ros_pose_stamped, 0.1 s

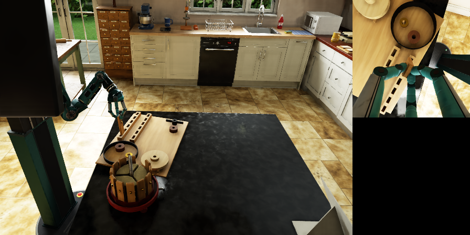R 360 148 163, 16 -27 -95, -99 1 -17, 5, tips 0 -19 153, 6 3 147, -6 3 147. Base. Camera 977 -1010 952, -19 83 -53, 97 24 2
pose: {position: {x: 0.3601, y: 0.1479, z: 0.1635}, orientation: {x: 0.686, y: -0.711, z: 0.152, w: 0.036}}
gripper: {position: 0.0052}
thumb: {thumb_x: 0.0000, thumb_y: -0.0193, thumb_z: 0.1531}
index: {index_x: 0.0056, index_y: 0.0032, index_z: 0.1474}
middle: {middle_x: -0.0060, middle_y: 0.0035, middle_z: 0.1470}
base: {forward: 0.0000, left: 0.0000, turn_left: 0.000}

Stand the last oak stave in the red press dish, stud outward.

pose: {position: {x: 0.3602, y: 0.1479, z: 0.1774}, orientation: {x: 0.686, y: -0.711, z: 0.154, w: 0.037}}
gripper: {position: 0.0144}
thumb: {thumb_x: 0.0000, thumb_y: 0.0154, thumb_z: 0.1303}
index: {index_x: -0.0094, index_y: -0.0118, index_z: 0.1334}
middle: {middle_x: 0.0160, middle_y: -0.0095, middle_z: 0.1280}
